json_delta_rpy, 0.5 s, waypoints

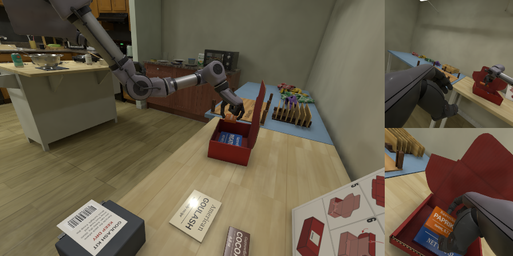R 611 -368 948, 0 0 -100, 64 -77 0, 32, tips 16 15 121, 23 78 121, 5 45 63, -12 43 56, -28 40 50. L 380 251 1046, 6 -86 -50, -96 9 -26, 33, tips 15 -23 124, 23 -71 125, 5 -71 125, -13 -71 122, -33 -72 109. Base. Camera 47 -885 1241, 51 74 -44, 84 -53 7

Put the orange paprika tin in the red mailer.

{"right": {"position": {"x": 9.4, "y": -12.3, "z": -79.3}, "rotation": {"roll": 0.2, "pitch": 0.2, "yaw": 0.0}, "grip": 0.17, "thumb": {"thumb_x": 0.3, "thumb_y": 2.1, "thumb_z": -0.7}, "index": {"index_x": -0.4, "index_y": -4.1, "index_z": -0.6}, "middle": {"middle_x": 0.0, "middle_y": -0.3, "middle_z": 0.6}, "ring": {"ring_x": 0.2, "ring_y": 0.1, "ring_z": 0.0}, "little": {"little_x": 0.3, "little_y": -0.2, "little_z": 0.4}}, "left": {"position": {"x": -0.7, "y": 0.6, "z": -0.1}, "grip": 0.34, "thumb": {"thumb_x": 0.1, "thumb_y": 0.2, "thumb_z": 0.0}, "index": {"index_x": 0.4, "index_y": 0.5, "index_z": 0.0}, "middle": {"middle_x": 0.0, "middle_y": 0.9, "middle_z": -0.1}, "ring": {"ring_x": -0.3, "ring_y": 1.0, "ring_z": -0.1}, "little": {"little_x": 0.4, "little_y": 0.5, "little_z": 0.0}}, "base": {"forward": 0.3, "left": 0.1, "turn_left": 0.0}}
